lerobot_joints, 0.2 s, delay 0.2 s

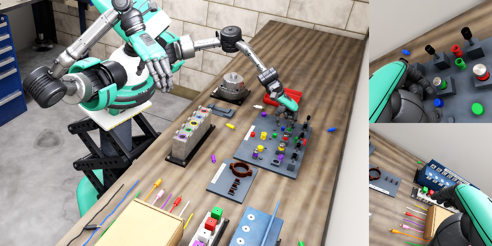R joints 153 58 -80 99 -80 109 -138, 430 -253 1239, 0 0 -100, 100 0 0, 96, tips 15 -12 123, 21 106 124, 4 106 125, -13 107 122, -28 104 102. L joints 126 47 -110 87 69 -75 76, 662 281 920, 0 -1 -100, -85 -53 1, 14, tips 15 -27 124, 15 -69 126, 6 -44 74, -10 -41 66, -21 -39 60. Torso joints 153. Base. Camera 1051 -952 1744, -48 67 -57, 78 62 7
{"right_j1.pos": 153.1, "right_j2.pos": 58.4, "right_j3.pos": -79.9, "right_j4.pos": 98.6, "right_j5.pos": -80.4, "right_j6.pos": 108.8, "right_j7.pos": -137.6, "right_grip.pos": 100, "right_thumb_x.pos": 15.0, "right_thumb_y.pos": -12.0, "right_thumb_z.pos": 123.1, "right_index_x.pos": 21.1, "right_index_y.pos": 105.6, "right_index_z.pos": 124.2, "right_middle_x.pos": 4.0, "right_middle_y.pos": 106.3, "right_middle_z.pos": 125.3, "right_ring_x.pos": -12.5, "right_ring_y.pos": 106.7, "right_ring_z.pos": 121.6, "right_little_x.pos": -28.1, "right_little_y.pos": 104.4, "right_little_z.pos": 102.2, "left_j1.pos": 125.7, "left_j2.pos": 46.9, "left_j3.pos": -110.5, "left_j4.pos": 87.4, "left_j5.pos": 69.3, "left_j6.pos": -74.8, "left_j7.pos": 75.6, "left_grip.pos": 15, "left_thumb_x.pos": 15.2, "left_thumb_y.pos": -27.0, "left_thumb_z.pos": 124.1, "left_index_x.pos": 15.5, "left_index_y.pos": -69.2, "left_index_z.pos": 126.1, "left_middle_x.pos": 6.1, "left_middle_y.pos": -43.6, "left_middle_z.pos": 74.0, "left_ring_x.pos": -9.6, "left_ring_y.pos": -40.7, "left_ring_z.pos": 65.7, "left_little_x.pos": -21.5, "left_little_y.pos": -39.2, "left_little_z.pos": 59.9, "t1.pos": 152.6, "forward.pos": 0.0, "left.pos": 0.0, "turn_left.pos": 0.0}

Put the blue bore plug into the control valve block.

{"right_j1.pos": 153.1, "right_j2.pos": 58.4, "right_j3.pos": -79.9, "right_j4.pos": 98.7, "right_j5.pos": -80.4, "right_j6.pos": 108.8, "right_j7.pos": -137.6, "right_grip.pos": 100, "right_thumb_x.pos": 14.9, "right_thumb_y.pos": -12.0, "right_thumb_z.pos": 123.1, "right_index_x.pos": 21.1, "right_index_y.pos": 105.6, "right_index_z.pos": 124.2, "right_middle_x.pos": 3.9, "right_middle_y.pos": 106.3, "right_middle_z.pos": 125.3, "right_ring_x.pos": -12.6, "right_ring_y.pos": 106.7, "right_ring_z.pos": 121.6, "right_little_x.pos": -28.2, "right_little_y.pos": 104.3, "right_little_z.pos": 102.2, "left_j1.pos": 124.5, "left_j2.pos": 47.1, "left_j3.pos": -110.7, "left_j4.pos": 87.7, "left_j5.pos": 68.3, "left_j6.pos": -74.0, "left_j7.pos": 76.5, "left_grip.pos": 4, "left_thumb_x.pos": 15.2, "left_thumb_y.pos": -32.0, "left_thumb_z.pos": 124.2, "left_index_x.pos": 15.6, "left_index_y.pos": -59.5, "left_index_z.pos": 126.2, "left_middle_x.pos": 6.1, "left_middle_y.pos": -43.6, "left_middle_z.pos": 73.8, "left_ring_x.pos": -9.6, "left_ring_y.pos": -40.7, "left_ring_z.pos": 65.7, "left_little_x.pos": -21.2, "left_little_y.pos": -38.6, "left_little_z.pos": 59.5, "t1.pos": 152.5, "forward.pos": 0.0, "left.pos": 0.2, "turn_left.pos": 0.0}
